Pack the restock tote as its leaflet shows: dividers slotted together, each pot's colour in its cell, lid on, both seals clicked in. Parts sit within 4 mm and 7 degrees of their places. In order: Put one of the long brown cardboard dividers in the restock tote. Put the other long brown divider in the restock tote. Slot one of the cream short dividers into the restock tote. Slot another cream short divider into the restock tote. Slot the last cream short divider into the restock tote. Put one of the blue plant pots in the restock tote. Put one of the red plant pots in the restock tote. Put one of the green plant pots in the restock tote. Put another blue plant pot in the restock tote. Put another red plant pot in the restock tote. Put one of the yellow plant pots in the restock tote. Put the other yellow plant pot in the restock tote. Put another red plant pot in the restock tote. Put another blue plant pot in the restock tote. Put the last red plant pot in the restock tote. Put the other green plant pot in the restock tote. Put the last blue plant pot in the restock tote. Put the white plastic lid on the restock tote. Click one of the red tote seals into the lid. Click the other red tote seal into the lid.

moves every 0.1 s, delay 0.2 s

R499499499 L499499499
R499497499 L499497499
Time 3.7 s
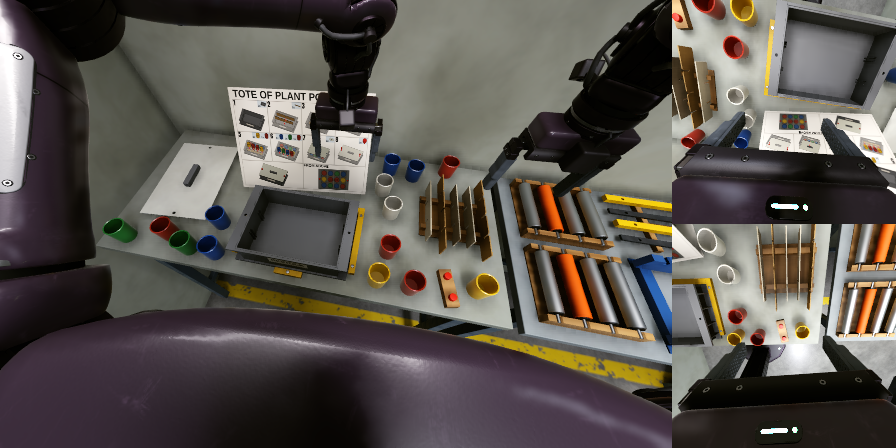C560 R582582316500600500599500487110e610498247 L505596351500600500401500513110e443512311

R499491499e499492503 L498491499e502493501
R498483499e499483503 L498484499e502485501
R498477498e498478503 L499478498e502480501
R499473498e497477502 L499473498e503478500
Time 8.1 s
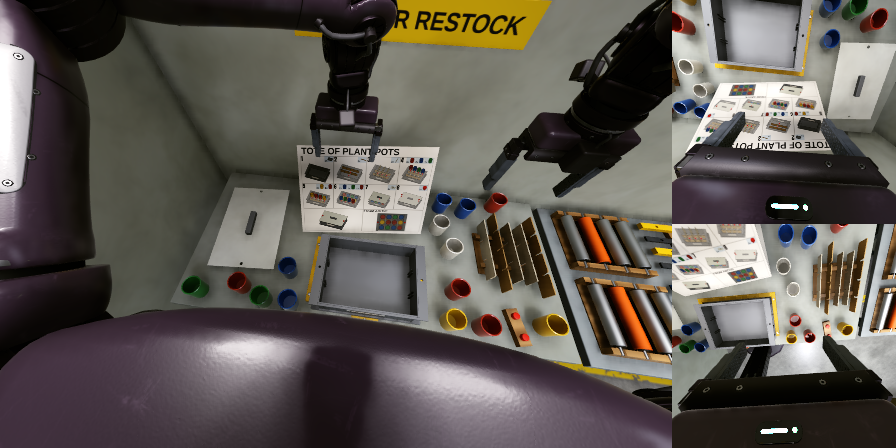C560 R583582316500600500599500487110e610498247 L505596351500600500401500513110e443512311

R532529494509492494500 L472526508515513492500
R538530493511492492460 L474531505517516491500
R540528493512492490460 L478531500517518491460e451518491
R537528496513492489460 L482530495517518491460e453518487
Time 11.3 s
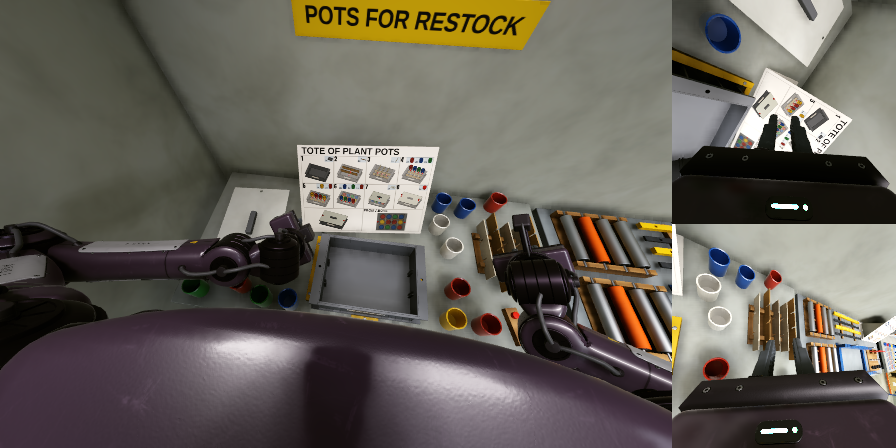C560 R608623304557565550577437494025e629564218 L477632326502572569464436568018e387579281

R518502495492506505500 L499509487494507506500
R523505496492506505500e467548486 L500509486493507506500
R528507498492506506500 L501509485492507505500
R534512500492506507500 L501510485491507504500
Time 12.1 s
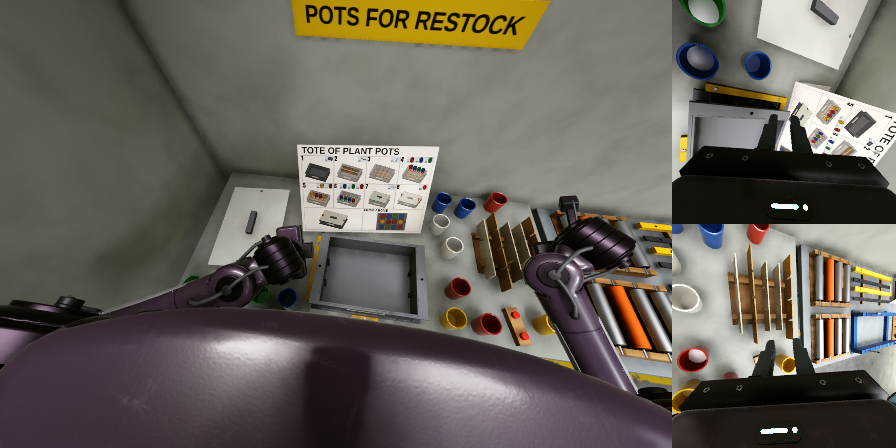C559 R631630304548585521588453491025e602604212 L477640315502587549489451587018e392600256

R530529515494503514500 L489516489489504504500
R527527516495502513500 L486518491488504504500
R525525515495502512500 L484520493487504503500
R525523513495502512500 L483522495487505503500
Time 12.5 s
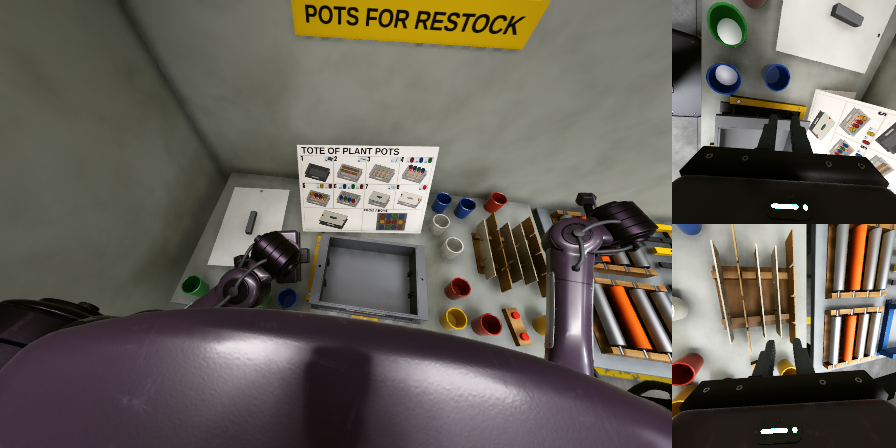C560 R645644310529595509596472490025e590615233 L474647310500594533497467594018e403609238

R526521510496502511500 L482524497487506503500
R526520506497502510500 L483526499487507502500
R525517502498502509500 L485525500487507500500
R519511500499502506500 L489518500490506499500
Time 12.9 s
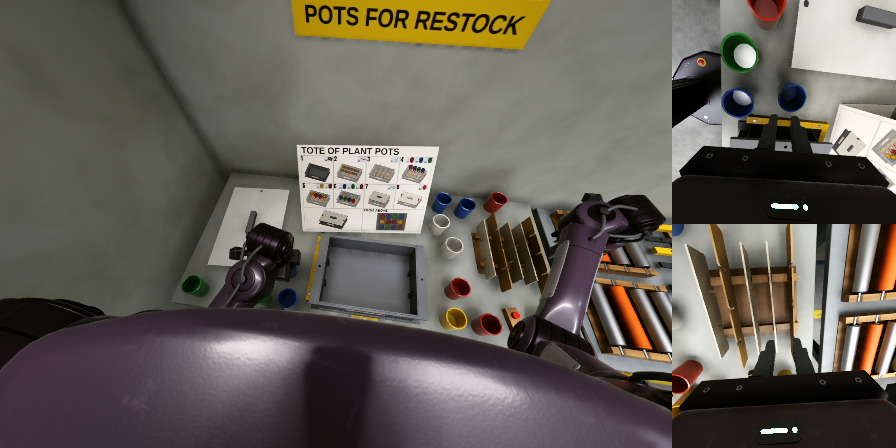C560 R655655315509600502599491489025e588611253 L466658308498599513505487599018e420615224

R510506499500502503500 L494511499494504499500
R503501499500501501500 L497505499498503499500
R500498499
hold
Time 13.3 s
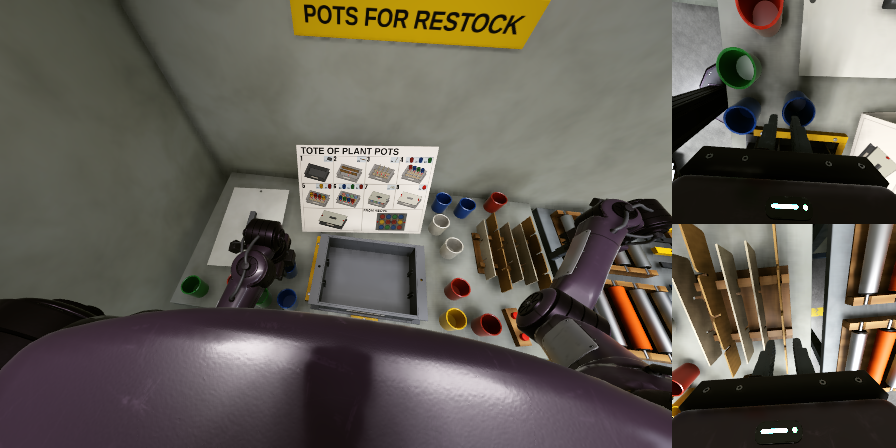C560 R662661315499600500599501486025e592604263 L462665308500600500513500599018e433618222

L499499499
hold
hold
R499498498
R498497498 L498499499
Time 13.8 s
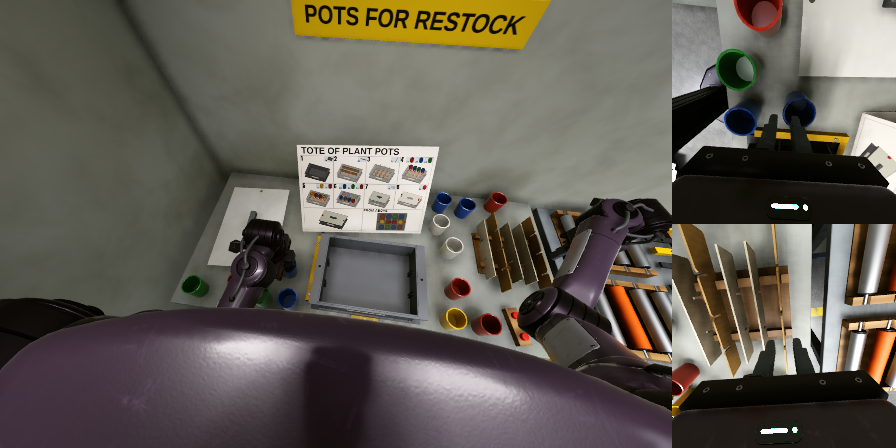C560 R662660316500600500599500486025e593604264 L463665308500600500514500599018e434618222

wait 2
L499500499
hold
R499503499
R498511499
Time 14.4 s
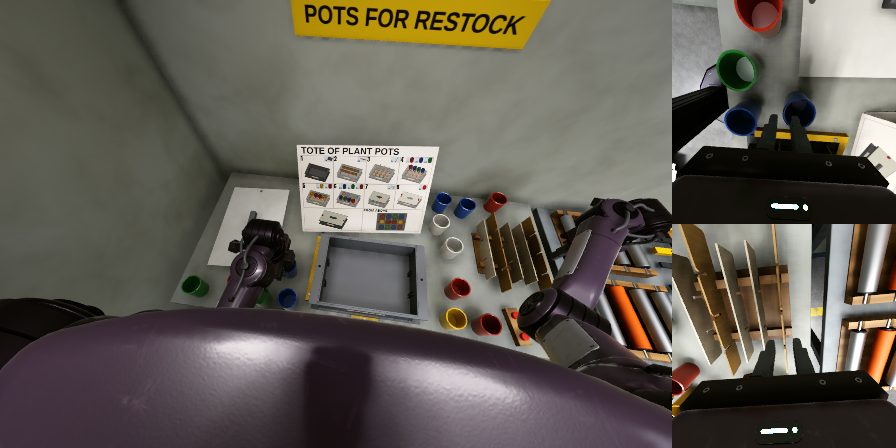C560 R662660316500600500599500486025e593604263 L462665308500600500514499599018e434618222

R498524499e496496510
R499537499e496493513
R498535499500500500475
R498519500
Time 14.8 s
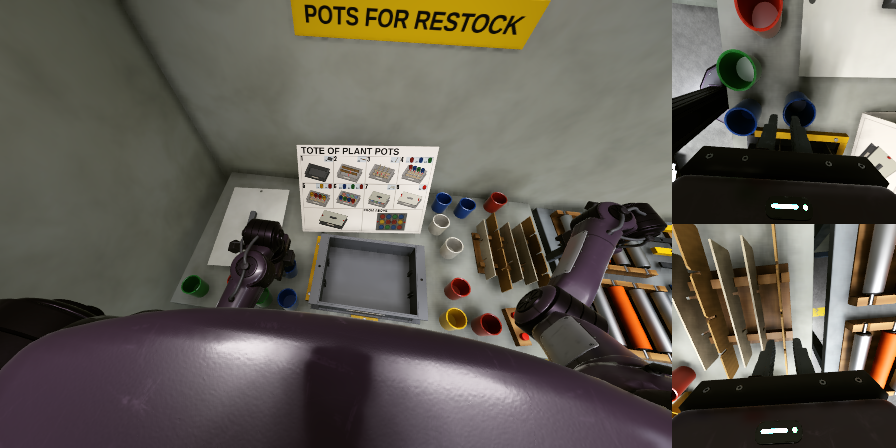C560 R662666316500600500599500486025e592604265 L462665308500600500514499599018e435618222

R499505499
hold
hold
hold
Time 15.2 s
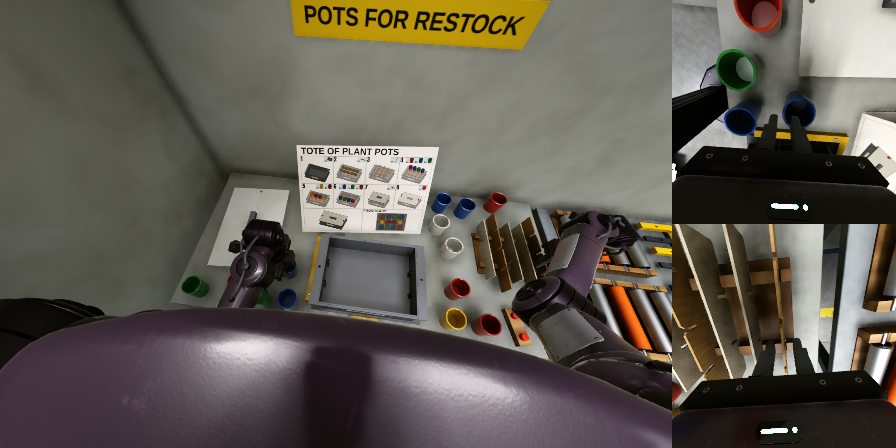C560 R662676316500600500599500486021e591602268 L462665308500600500514500599018e434618222

hold
hold
hold
R498490499
R496479499
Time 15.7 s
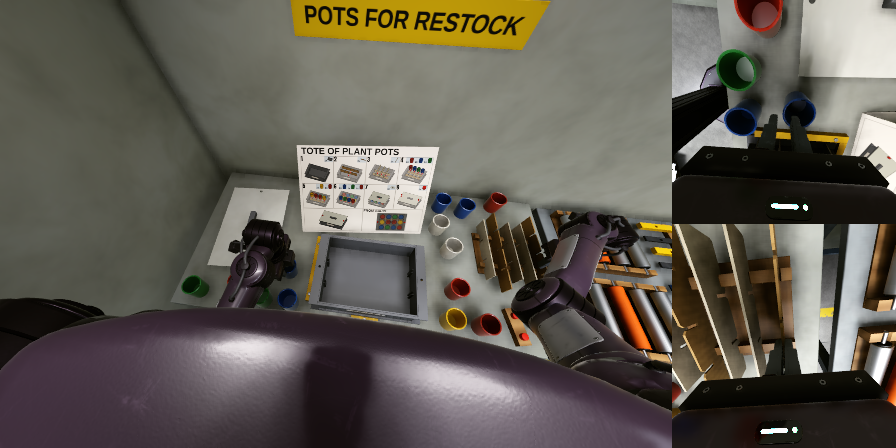C560 R662676316500600500599500486002e591602268 L462665308500600500514500599018e434618222

R489467497
R480459495500499500500
R468464494500491500500
R457474493500483501500
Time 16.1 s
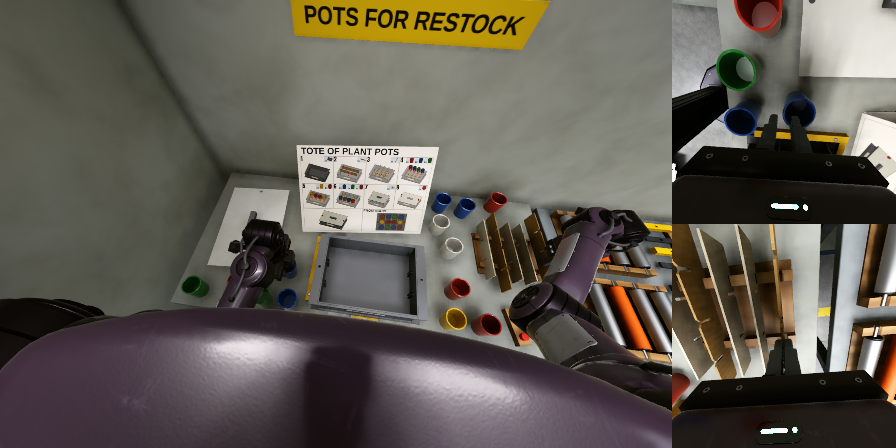C560 R660668315500600500599500486002e589605264 L462665308500600500514500599018e434618222

R448486492500479501500
R444494492500478501500
R443498491500478501500e485514468
R443499491500479500500
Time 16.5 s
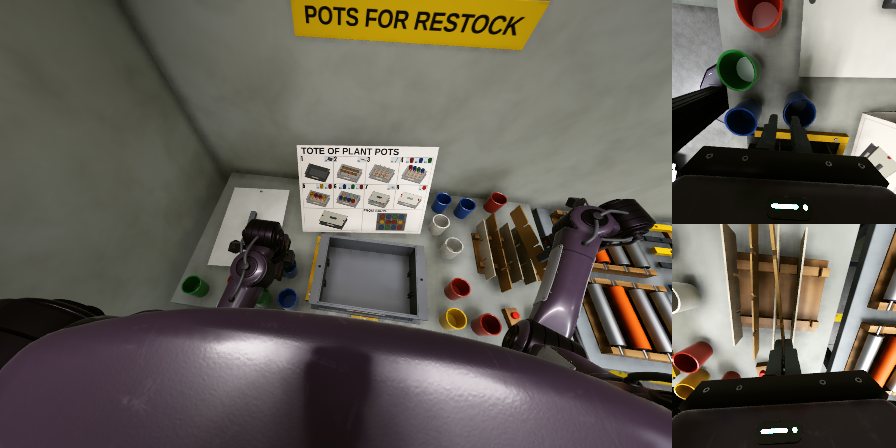C560 R643656313501600501600499507002e585614250 L462665308500600500514500599018e434618222

R444500491499480500500
R444500491499480501500
R444500491500481501500
R444500491500481500500
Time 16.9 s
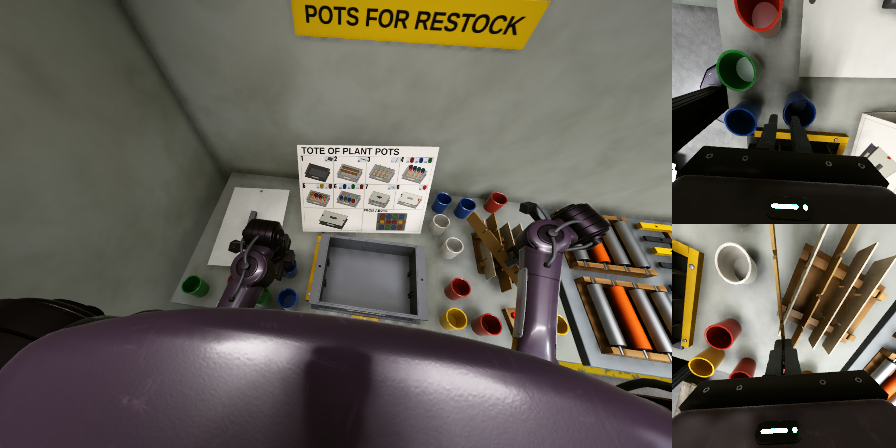C560 R619656310501600500592499538002e579619236 L463665308500600500514500599018e435618222

R444500492500481500500e494500478
R445499492500481501500e497499481
R445499491500480501500e498499484
R445500491500480500500
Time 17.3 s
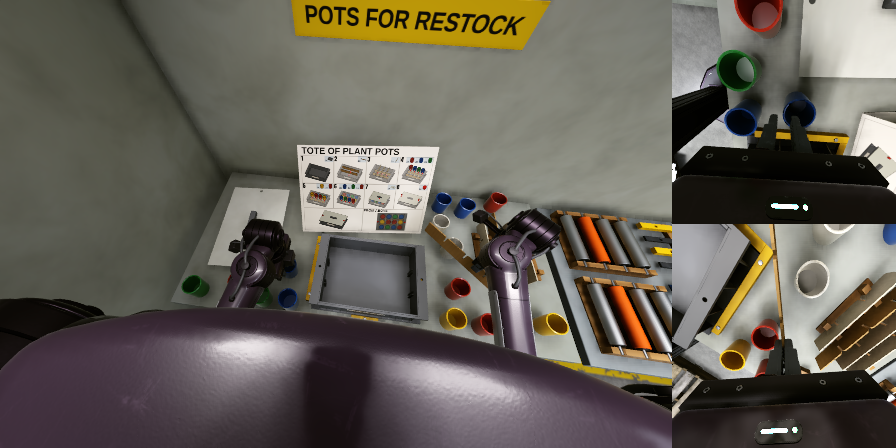C560 R594656306501600500577499564002e574620224 L463665309500600500514500599018e435618223

R445500492500481500500
R445499492500481501500
R446499492500481501500
R446500491500481500500
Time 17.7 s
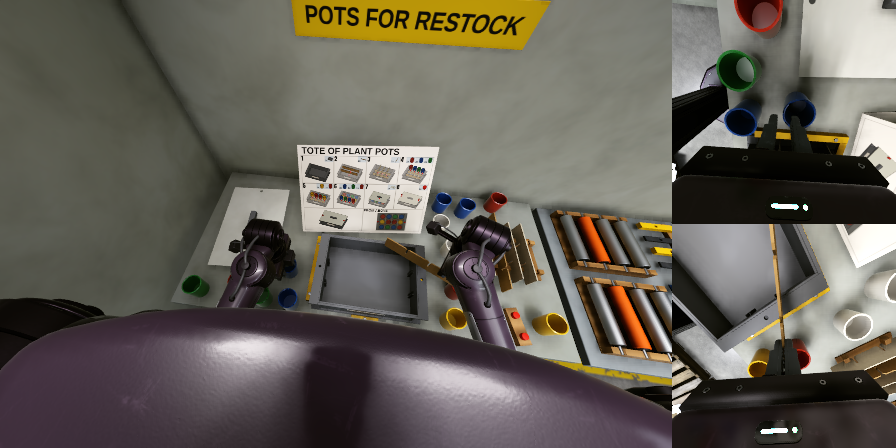C559 R570656303501600500555500584002e575619218 L463665309500600500514500599018e435618223

R446500491500481500500
R450499492500482501500e501501512
R462499495500487501500
R475499497500492500500
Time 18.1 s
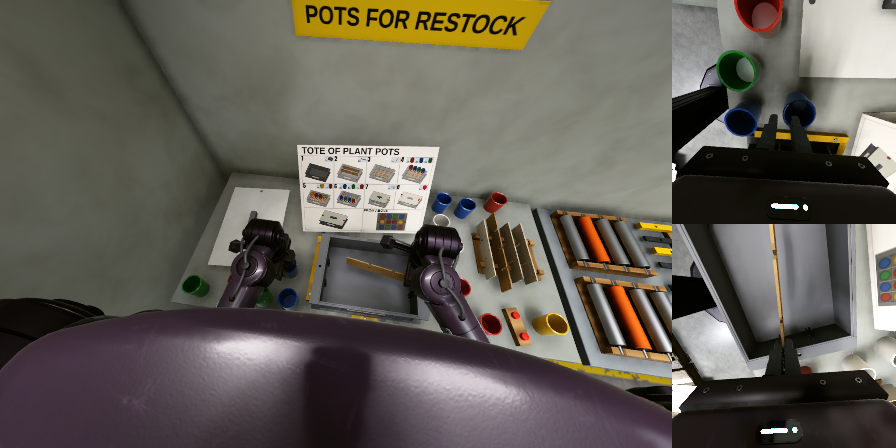C559 R546656299501600500528500596002e576619219 L463665309500600500514500599018e435618223

R488499498500496501500
R497500499
hold
hold
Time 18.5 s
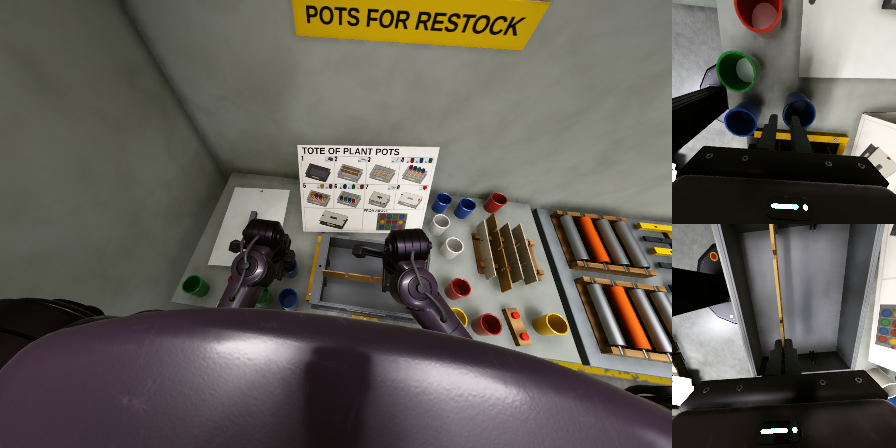C560 R534656298500600500514500599002e576619222 L463665309500600500514500599018e435618223

hold
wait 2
R501500499
hold
hold
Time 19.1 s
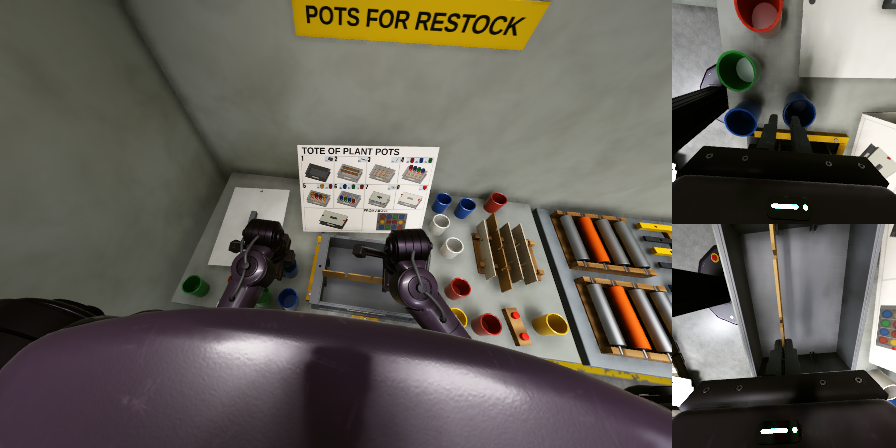C560 R534656298500600500514500599002e576620222 L463665309500600500514500599018e435618223

hold
R499498499500499496500
R500497499500499493500
R501504499499500495500
R500510499
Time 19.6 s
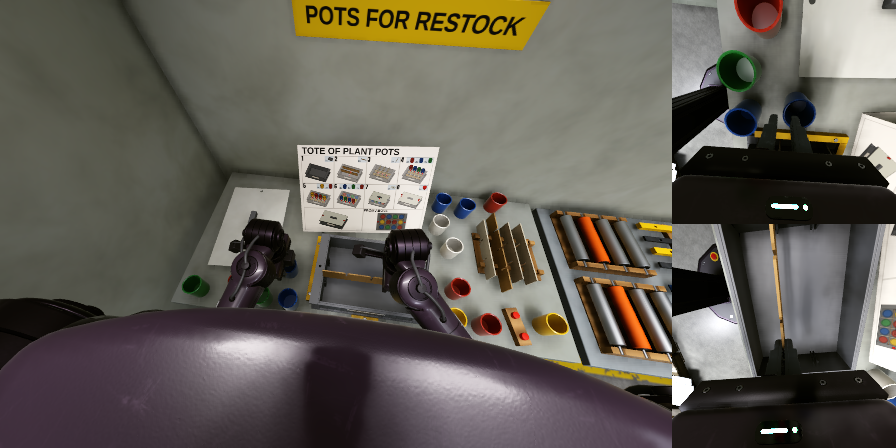C559 R534656298502600500514500599002e577619224 L463665309500600500514499599018e435618223

R497509498
R496505499
R497506499501500502500
R500510500501500504500
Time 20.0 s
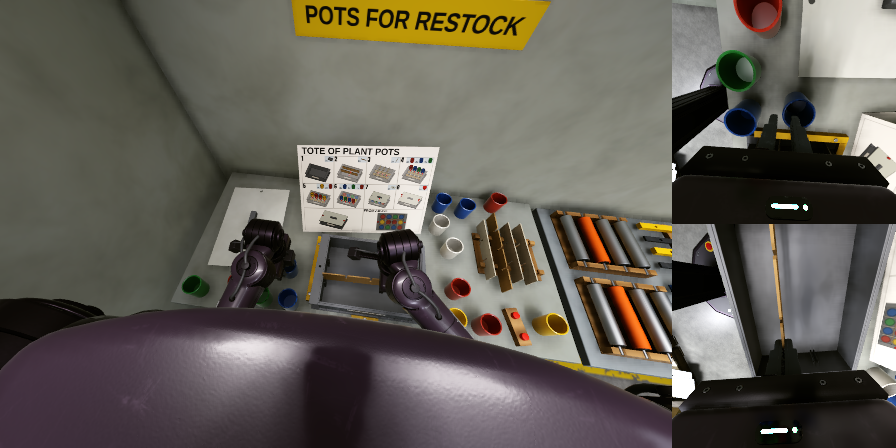C560 R534659297506600499514500599002e579619225 L463665309500600500514500599018e435618223

R501514499501500505500
R502517499501500504500
R502520498
R501522499
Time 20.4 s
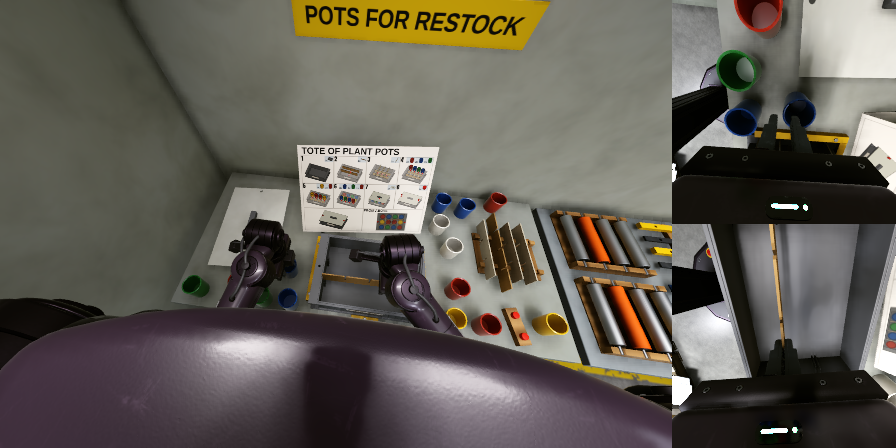C560 R534663298501600500514500599002e574620220 L463665309500600500514500599018e435618223

R501522499
R501520499
R500516499
R500510499
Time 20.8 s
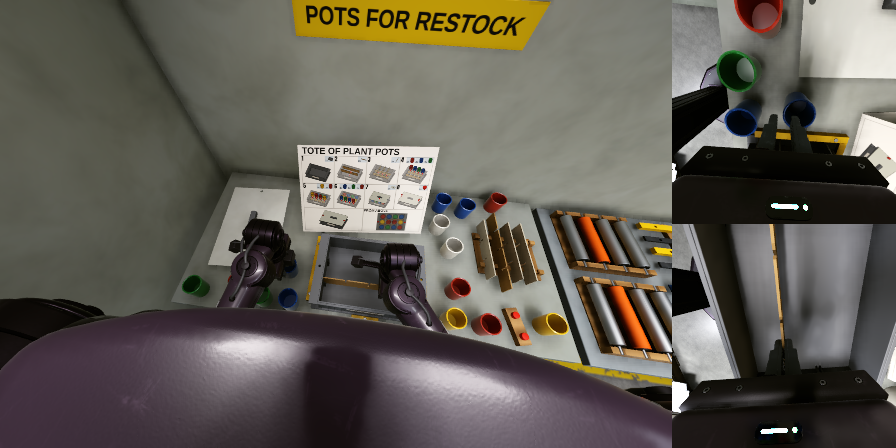C559 R534673298500600500514500599002e569620216 L463665309500600500514500599018e435618223

R500505499
hold
hold
R500500499500500500523
